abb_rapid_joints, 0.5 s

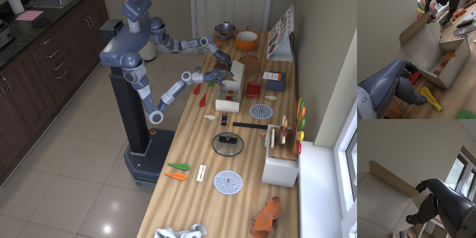R joints 10 20 -50 106 -56 -48 59, 576 -31 227, 87 2 -50, 50 0 87, 74, tips 15 1 124, 23 89 126, 7 92 125, -10 40 66, -22 39 60. L joints 72 47 -74 104 65 -55 -14, 531 215 124, 30 -22 -93, -81 46 -37, 76, tips 15 -2 125, 24 -92 126, 7 -92 126, -10 -40 66, -21 -39 60. Torso joints 559. Base. Camera 732 -1437 1279, -24 68 -69, 96 25 -8
T_ROB_R: MoveAbsJ [10.5,20.4,-50.5,105.8,-55.6,-47.7,59.4], vmax, fine, tool0;
T_ROB_R: g_MoveTo 74.1;
T_ROB_R: Set_thumb [14.8,1.2,124.1];
T_ROB_R: Set_index [23.4,88.9,125.8];
T_ROB_R: Set_middle [6.5,91.7,125.1];
T_ROB_R: Set_ring [-9.6,39.9,65.7];
T_ROB_R: Set_little [-21.6,38.8,60.0];
T_ROB_L: MoveAbsJ [72.4,47.4,-73.9,104.4,64.7,-54.5,-14.1], vmax, fine, tool0;
T_ROB_L: g_MoveTo 75.8;
T_ROB_L: Set_thumb [15.0,-1.5,124.5];
T_ROB_L: Set_index [23.8,-92.3,125.7];
T_ROB_L: Set_middle [6.6,-92.3,126.2];
T_ROB_L: Set_ring [-10.1,-40.4,66.0];
T_ROB_L: Set_little [-21.5,-39.2,59.8];
Set_torso [559.1];
Set_base [0.0,0.0,0.0];

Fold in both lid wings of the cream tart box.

T_ROB_R: MoveAbsJ [26.6,30.1,-47.1,106.6,-14.5,-47.7,36.3], vmax, fine, tool0;
T_ROB_R: g_MoveTo 75.6;
T_ROB_R: Set_index [23.4,91.9,125.8];
T_ROB_R: Set_middle [6.6,91.9,125.1];
T_ROB_R: Set_ring [-9.7,40.0,64.9];
T_ROB_R: Set_little [-21.4,38.7,60.0];
T_ROB_L: MoveAbsJ [62.7,48.4,-64.0,96.4,51.9,-42.7,0.4], vmax, fine, tool0;
T_ROB_L: Set_thumb [15.1,-1.4,124.5];
T_ROB_L: Set_index [23.7,-92.5,125.7];
T_ROB_L: Set_middle [6.6,-92.5,125.3];
T_ROB_L: Set_ring [-10.2,-40.7,66.1];
T_ROB_L: Set_little [-20.7,-38.6,59.8];
Set_base [-0.3,0.0,0.0];
